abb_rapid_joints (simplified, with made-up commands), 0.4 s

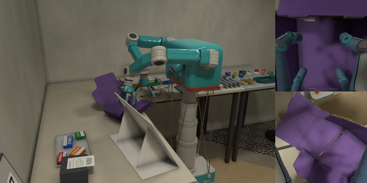R joints 98 32 -103 113 91 -59 71, 338 -61 913, -2 1 -100, 89 46 -2, 126, tips 0 -96 107, 96 0 108, 0 96 108, -96 0 108. L joints 100 16 -108 75 92 -64 -110, 511 35 909, 24 17 -96, 96 -18 21, 86, tips 0 49 124, 49 0 123, 0 -49 123, -49 0 123. Torso joints 487. Base. Camera 888 1508 1538, -28 -90 -34, -95 31 -1
T_ROB_R: MoveAbsJ [98.1,31.5,-103.4,113.1,90.7,-59.1,70.9], v10, fine, tool0;
T_ROB_R: g_MoveTo 126.1;
T_ROB_R: Set_thumb [0.0,-95.8,106.9];
T_ROB_R: Set_index [95.8,0.0,108.2];
T_ROB_R: Set_middle [0.0,96.4,107.9];
T_ROB_R: Set_ring [-96.4,0.0,107.7];
T_ROB_L: MoveAbsJ [100.1,15.6,-108.3,74.7,92.2,-64.4,-109.9], v10, fine, tool0;
T_ROB_L: g_MoveTo 85.6;
T_ROB_L: Set_thumb [0.0,49.5,123.6];
T_ROB_L: Set_index [49.4,0.0,123.0];
T_ROB_L: Set_middle [0.0,-49.5,123.4];
T_ROB_L: Set_ring [-49.1,0.0,123.2];
Set_torso [487.3];
Set_base [0.0,0.0,0.0];

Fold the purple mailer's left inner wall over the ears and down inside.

T_ROB_R: MoveAbsJ [96.8,31.1,-105.3,118.0,85.1,-57.7,88.1], v80, fine, tool0;
T_ROB_R: Set_thumb [0.0,-95.6,107.5];
T_ROB_R: Set_index [96.1,0.0,108.0];
T_ROB_R: Set_middle [0.0,96.7,107.6];
T_ROB_R: Set_ring [-96.1,0.0,108.0];
T_ROB_L: MoveAbsJ [96.9,11.9,-111.3,71.6,89.6,-61.6,-107.9], v100, fine, tool0;
T_ROB_L: g_MoveTo 86.1;
T_ROB_L: Set_thumb [0.0,49.7,123.6];
T_ROB_L: Set_index [49.4,0.0,123.5];
T_ROB_L: Set_middle [0.0,-49.8,123.4];
T_ROB_L: Set_ring [-49.5,0.0,123.2];
Set_torso [490.5];
Set_base [-0.1,0.0,0.0];
